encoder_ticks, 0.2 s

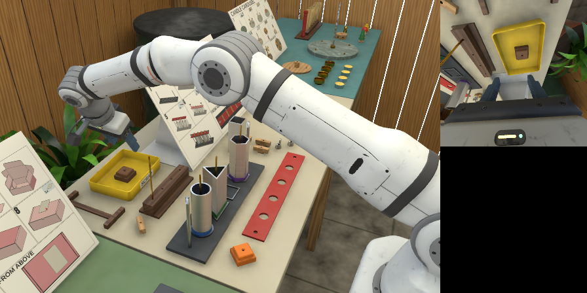R joints -1 61 52 -30 68 -80, 788 -92 139, 2 -46 -89, 100 5 0, 60. Torso joints 545. Base. Camera 150 509 686, 42 -72 -55, -86 -51 1
2038,2747,2645,1707,2822,1134,60,545,0,0,2048

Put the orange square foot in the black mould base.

2033,2651,2760,1717,2827,1183,60,545,0,0,2048
